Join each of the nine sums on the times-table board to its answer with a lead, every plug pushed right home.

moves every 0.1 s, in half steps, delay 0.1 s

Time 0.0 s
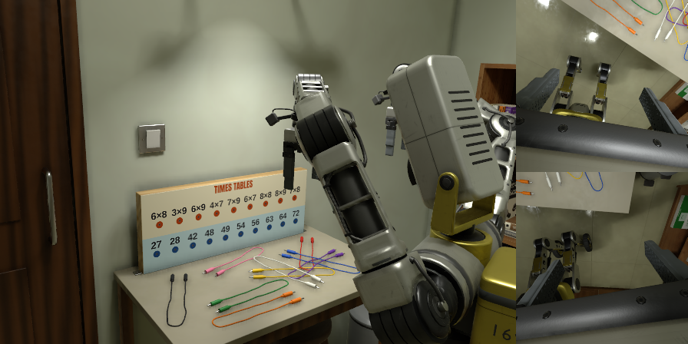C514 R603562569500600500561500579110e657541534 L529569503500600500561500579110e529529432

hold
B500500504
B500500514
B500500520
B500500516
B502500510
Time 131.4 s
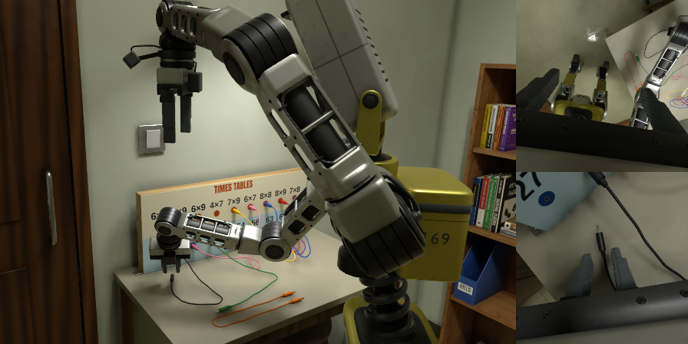C514 R441656557494588546599500513026e516616526 L463538467500600500509500600110e501497407

R495538522
R495540522
R496532517
R499520510
R500508504
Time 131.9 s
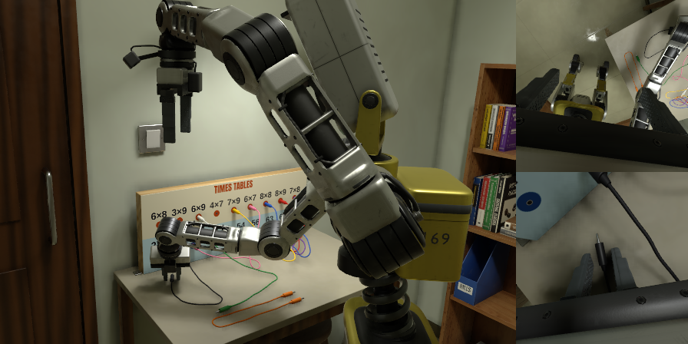C514 R441664561494588546599500513026e516615527 L463538467500600500509500600110e501497407

R501504502
R501502502500500500474
hold
R500502500
hold
hold
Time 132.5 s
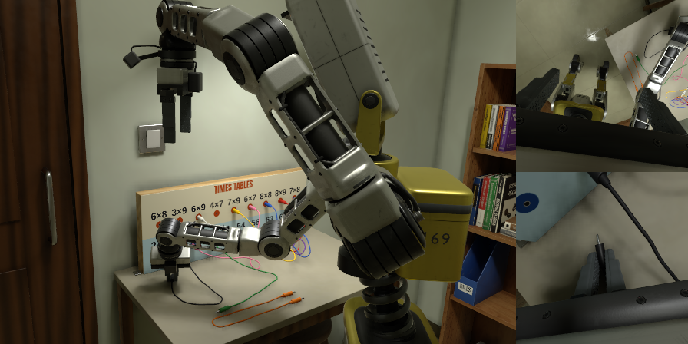C514 R441664562494588546599500513010e516616527 L463538467500600500509500600110e501497407

hold
R500476500
R501446497500498500500
R506412491500494500500
R512392482500490500500
R516382477500486500500e502494522
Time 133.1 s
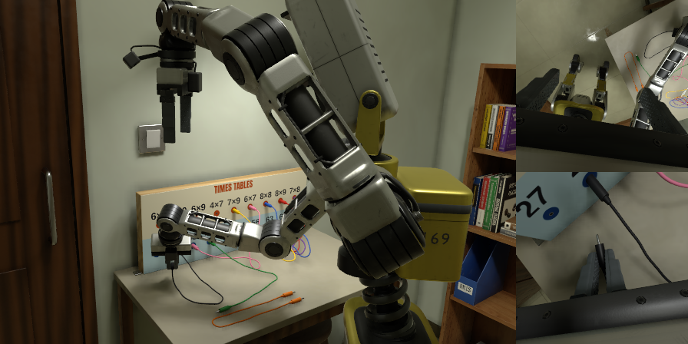C514 R442648559491588546598500518010e517616529 L463538467500600500509500600110e501497407

R519386478500486500500
R521416489499488498500
R522450500499492498500
R520470506502492499500
R520472509502492499500
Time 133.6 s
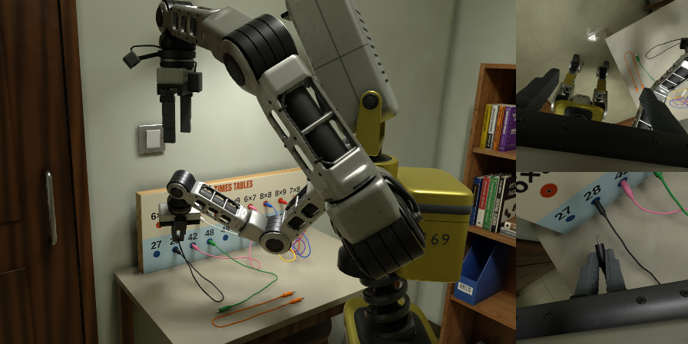C514 R447628557487588545596500528010e518614534 L463538467500600500509500600110e501498408

R520470509500494500500
R512466507499494503500e492514458
R524470515500492500500e483530399
R561478539501488497500e507530429
R590482566501484497500e535524484
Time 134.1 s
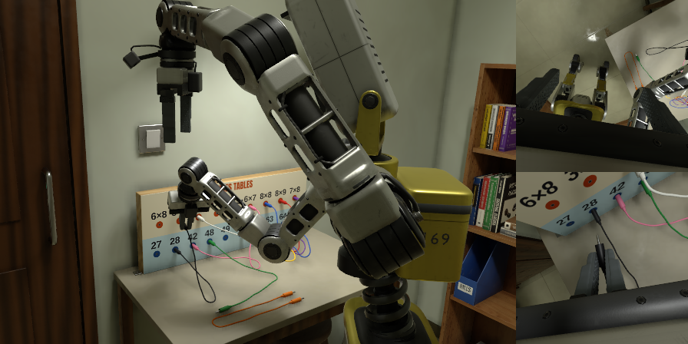C514 R455620562483589543593501536010e518618523 L463538467500600500508500600110e501498407

R596482583502482499500e545520514
R594488582502482499500e545516521
R591496582502480499500e552512533
R578510580500480500500
R543536574500482500500
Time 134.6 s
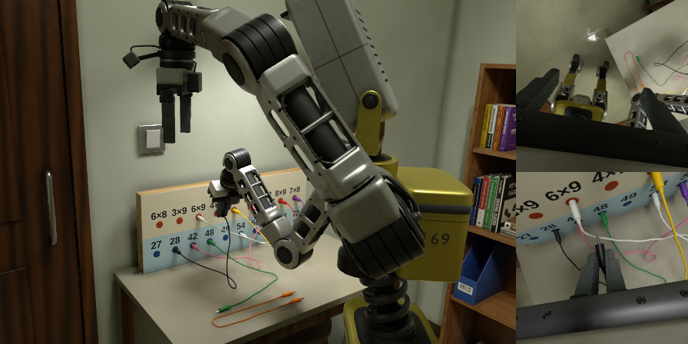C514 R480619583475588540585501552010e531623529 L463538467500600500508500600110e501498407

R505554566502484499500
R478542555
R472520545500498500500
R479506523
hold
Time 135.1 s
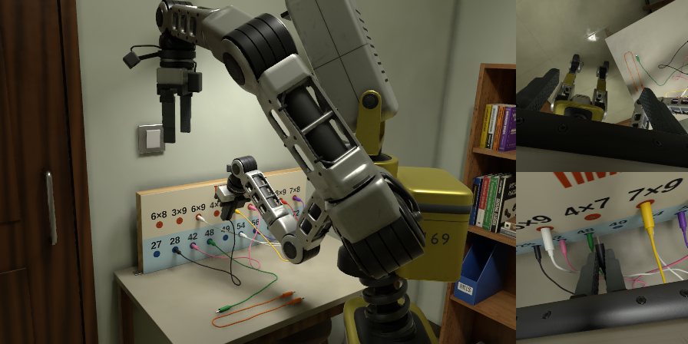C514 R477627596473589538581500558010e533621534 L463538467500600500509500600110e501497407

hold
hold
R493500507
R486502516
R484500520
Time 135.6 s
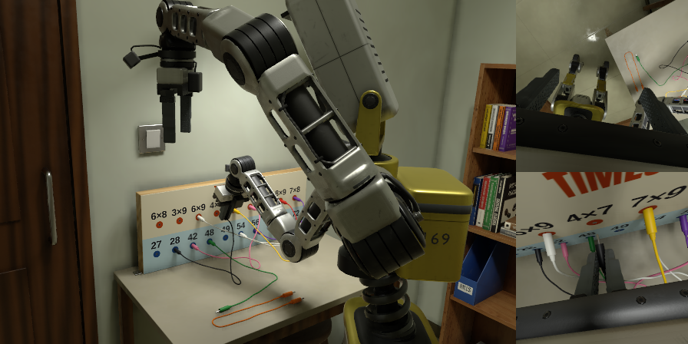C514 R476627598473588538581500558010e532620535 L463538467500600500509500600110e501498407

R486500519
R488498518
R489500516
R488500518
R485500521
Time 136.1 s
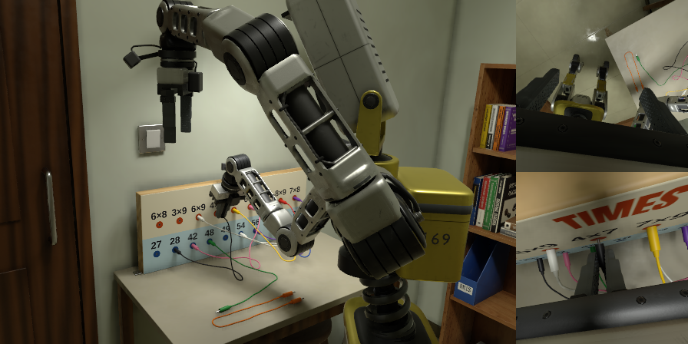C514 R473627602473589537581500558010e530618538 L464538467500600500509500600110e501497407

R481500526
R479500530
hold
R484500523
R493500512
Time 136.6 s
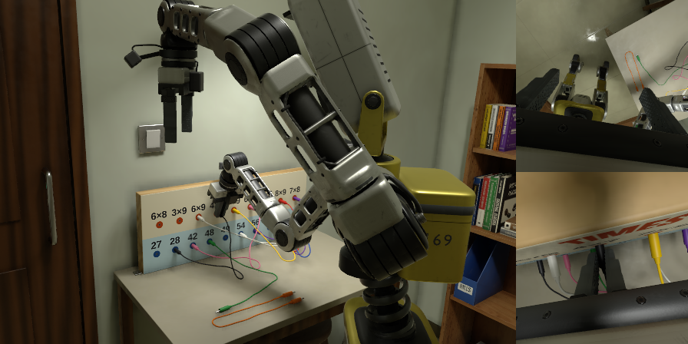C514 R472627603475590535581500558011e528616540 L464537466500600500509500600110e501498407

R500500500
R502500499
R501498497
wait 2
R502498499500500500515
hold
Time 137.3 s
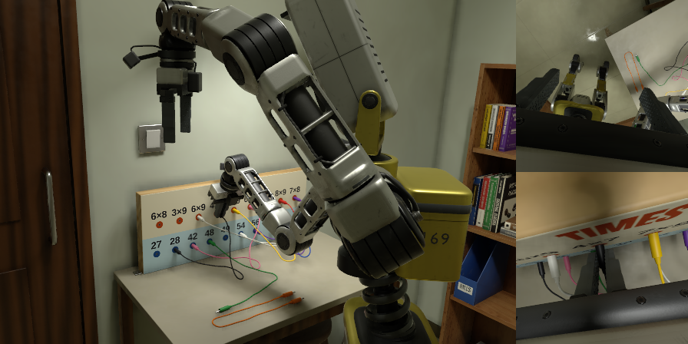C514 R472627603473589537581500558010e529618538 L463538467500600500509500600110e501498408

hold
hold
hold
hold
hold
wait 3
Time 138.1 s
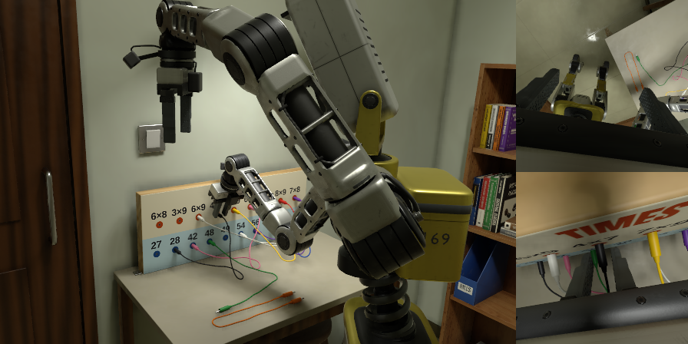C514 R473627603473589538581500558025e529618538 L463538467500600500509500600110e501498407

hold
Re523498521
R498500501e547492543
Re556484554
R500500500e555478555
Re554472553
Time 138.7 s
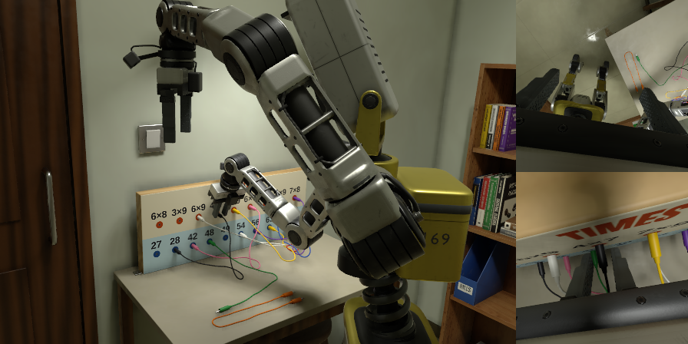C514 R473627603473589538582500558025e540614549 L463538467500600500509500600110e501498407

Re551466553
Re548458552
Re543454551
Re540448550
Re536442548
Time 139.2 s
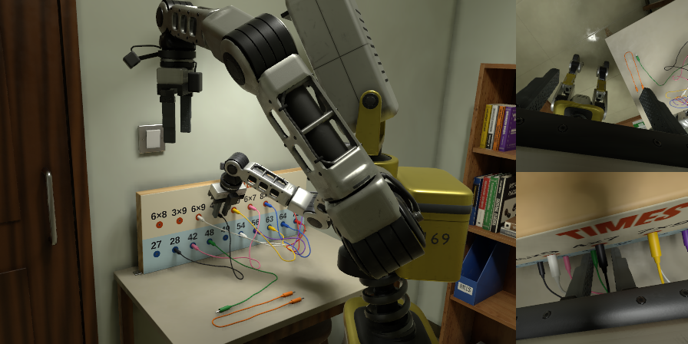C514 R473627603473589538582500558025e552603562 L463538467500600500508500600110e501498407

Re531436544
Re527430542
Re521426539
R499500498e516424535
R499500498500500500509e511420531
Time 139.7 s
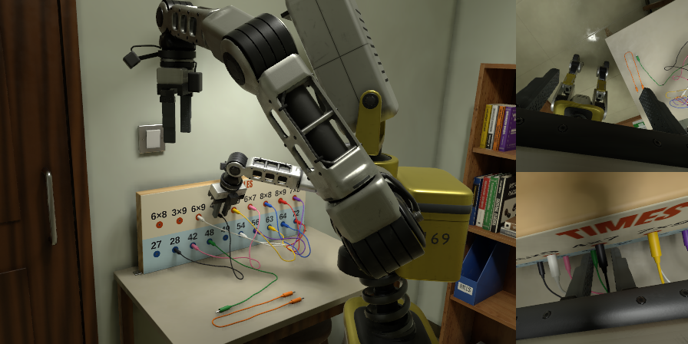C514 R473627603473589538582500558025e559584573 L463538467500600500509500600110e501498407

R506490491e511436521
R516474477500504500500e515466509
R533476455500516500500
R551494436500530500500
R565518420500540500500
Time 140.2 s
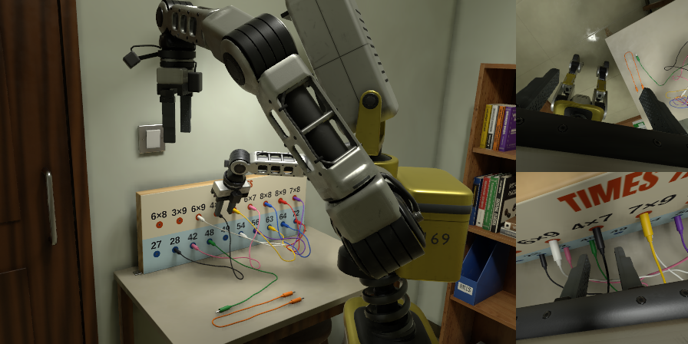C514 R479624594478589541588500548034e563578575 L463538467500600500509500600110e501498407

R571534411500546500500e520524490
R573544407500550500500e511522491
R575546409500552500500e505534485
R573546407500552500500e496540483
R572546406500552500500e486522493
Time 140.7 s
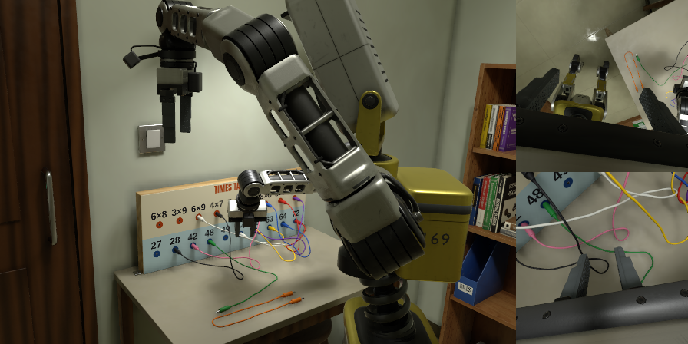C514 R498634569497588547600500505034e566587571 L463538467500600500509500600110e501498408

R574546405499552498500e477512498
R574546405499552498500e478524492
R573550407500550500500e484544479
R571552411500550500500e484538482
R560550430498542501500e487522487
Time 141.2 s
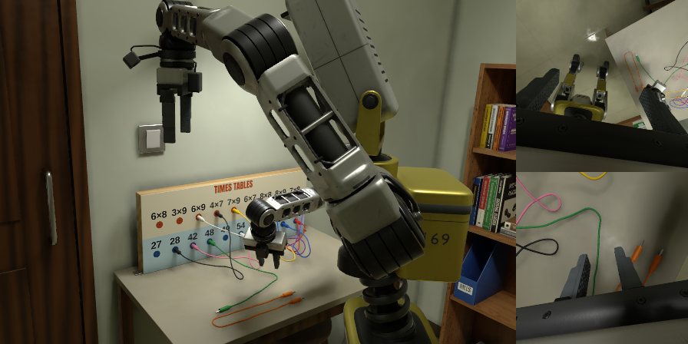C514 R518647544519588543592500460034e561594568 L463538467500600500509500600110e501498408

R545548459498528501500e502516489
R529538482499516498500
hold
hold
R500500500
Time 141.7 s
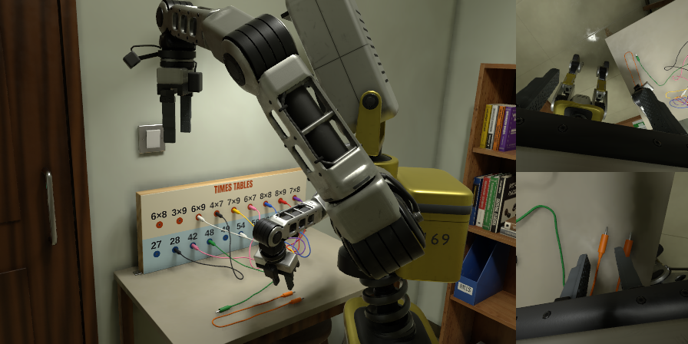C514 R524654538525588540585500447034e562597566 L463538467500600500509500600110e501498408

hold
R501504502
R504516507
R510528515498500501500
R510538520
R510538520
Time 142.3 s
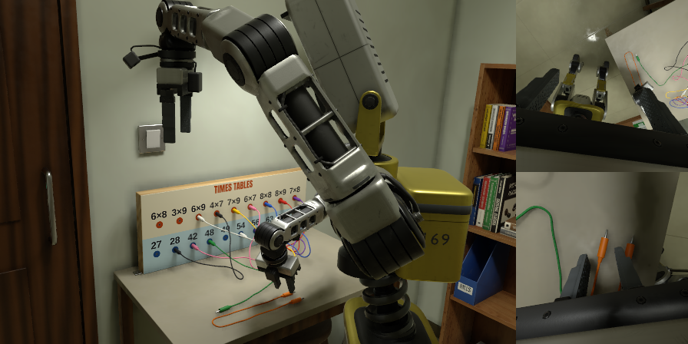C514 R526660541525589539585500447034e564595567 L463538467500600500509500600110e501498408

R509530513
R505520508
hold
R500502500500498500466
hold
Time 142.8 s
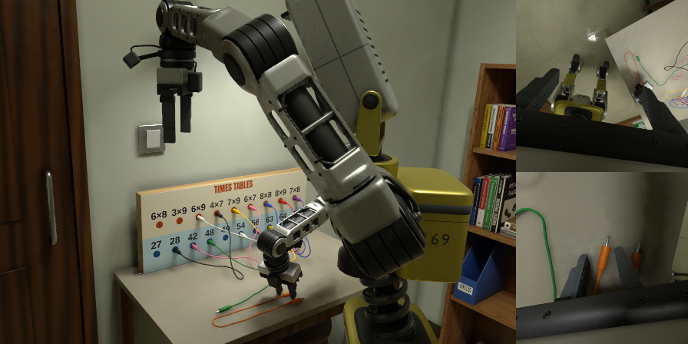C514 R527664543524588540585500448030e565595567 L463538467500600500509500600110e501498408

R500504500500500500500
hold
hold
hold
R496478500
R486452500500496500500
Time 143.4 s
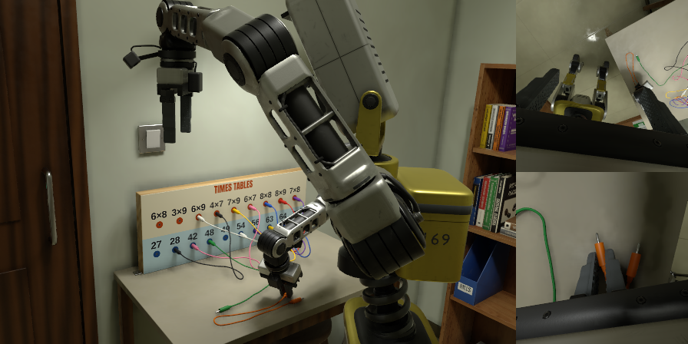C514 R527664543524588540585500448010e565595567 L463538467500600500509500600110e501498408

R457436497500486500500
R429434493500478500500
R408446490500472500500e432520491
R398460490500468500500e411504495
R390466488500464500500e401488497
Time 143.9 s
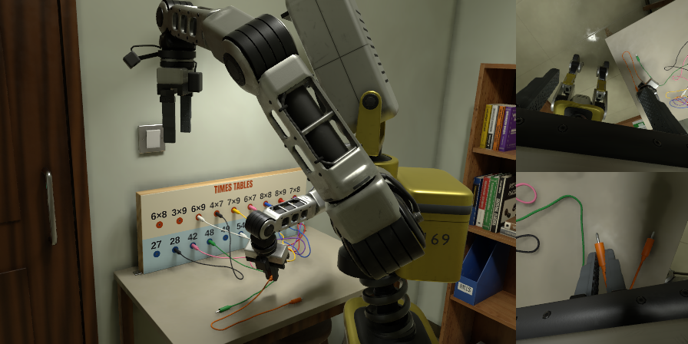C514 R511649542517589543593500464010e551596567 L463538467500600500509500600110e501498408

R381466486500462500500e404488491
R377466487501462502500e410490482
R374464486499462503500e414482482
R374466489498460501500e420480480
R374468493500458500500e431484478
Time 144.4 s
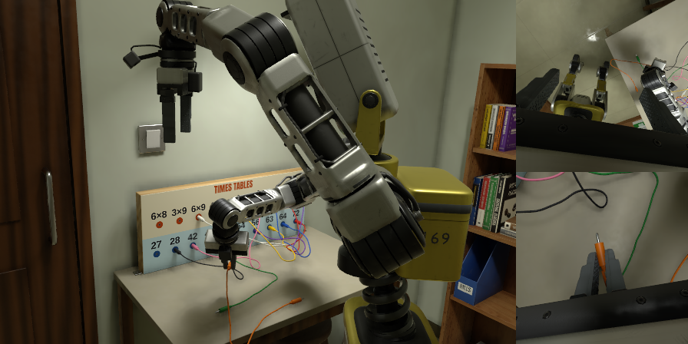C514 R479640538501588547600500498010e527592563 L463538467500600500509500600110e501497407

R376480511501456502500e449484483
R379496530499452503500
R393516555498452501500
R408530576499452503500
R424542585499458503500
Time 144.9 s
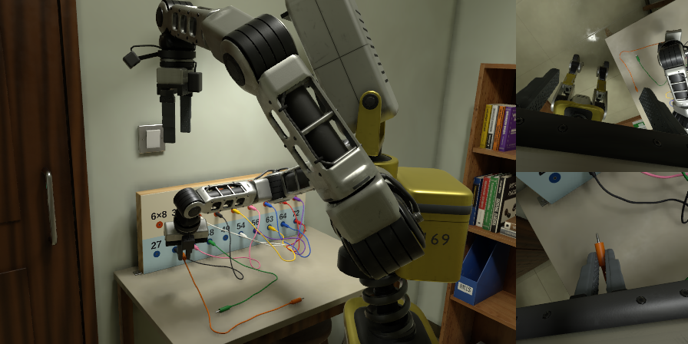C514 R448639546483589543592499539010e519588561 L463538467500600500509500600110e501498407

R436548585499466503500
R449548569501478502500
R464542552501490502500
R481528529
R493512512
